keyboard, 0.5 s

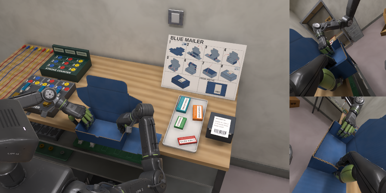R -122 1000 851, 1 100 5, -87 -2 49, 0, tips 14 41 124, 20 55 125, 4 55 125, -12 53 122, -25 52 109. L -330 985 883, 24 97 -6, -93 25 26, 19, tips 16 -32 122, 21 -66 124, 4 -67 124, -12 -77 121, -28 -70 109. Base. Camera 1868, -2 67 74, 100 3 0

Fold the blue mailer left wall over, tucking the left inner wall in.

L> a4 r1 w1 e1 l2 x18 thumb 1 -9 -3 index -1 9 -2 middle 1 7 -1 ring 0 4 0 little 1 3 0
